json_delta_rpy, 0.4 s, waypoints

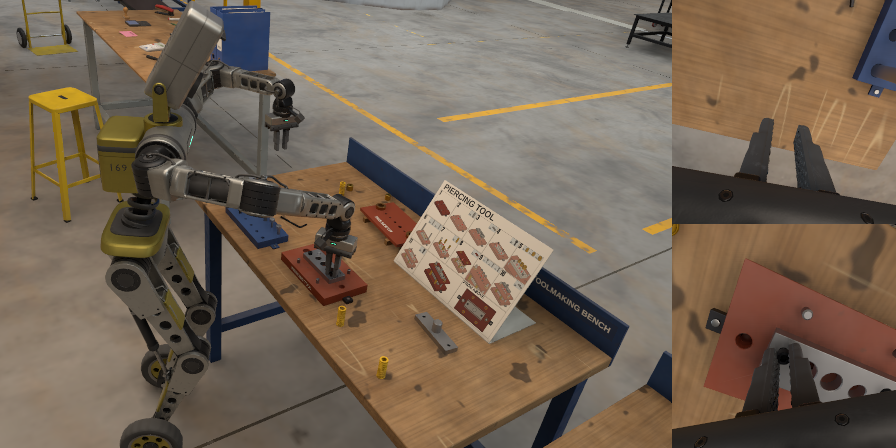R 527 -200 60, -2 -2 -100, -91 42 1, 11. L 375 359 191, 0 0 -100, -87 -50 0, 22. Base. Camera 322 -1542 1032, 13 85 -51, 99 -9 10

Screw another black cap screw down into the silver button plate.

{"right": {"position": {"x": -0.1, "y": 0.0, "z": -1.0}, "rotation": {"roll": 0.0, "pitch": 0.0, "yaw": 19.8}, "grip": 0.24}, "left": {"position": {"x": 0.0, "y": 0.1, "z": 0.0}}, "base": {"forward": 0.0, "left": -0.1, "turn_left": 0.0}}
